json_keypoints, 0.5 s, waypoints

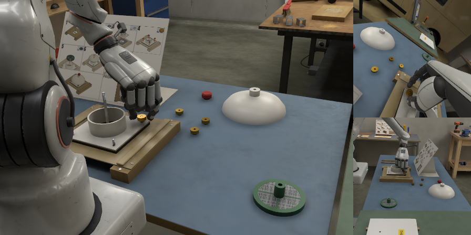R 500 105 72, 0 1 -100, -7 -100 -1, 10, tips 12 44 177, 32 88 179, 9 63 99, -14 58 88, -30 57 80. Base. Camera -228 -405 526, 77 43 -47, 46 -89 -4
{"arm": {"points": [500.3, 103.5, 191.8, 501.3, 120.4, 72.0, 499.1, 90.3, 71.6], "thumb": [12.2, 44.1, 176.8], "index": [31.9, 88.2, 178.6], "middle": [9.1, 63.0, 99.2], "ring": [-13.8, 58.0, 88.4], "little": [-30.4, 57.5, 79.5]}, "base": [0.0, 0.0, 0.000]}

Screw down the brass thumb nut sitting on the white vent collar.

{"arm": {"points": [500.2, 104.4, 192.6, 500.8, 116.1, 72.7, 499.3, 96.2, 72.4], "thumb": [16.4, 62.5, 175.6], "index": [32.8, 68.7, 175.1], "middle": [9.1, 62.9, 98.4], "ring": [-13.9, 58.0, 87.9], "little": [-30.8, 57.5, 78.7]}, "base": [-0.2, 0.2, 0.000]}
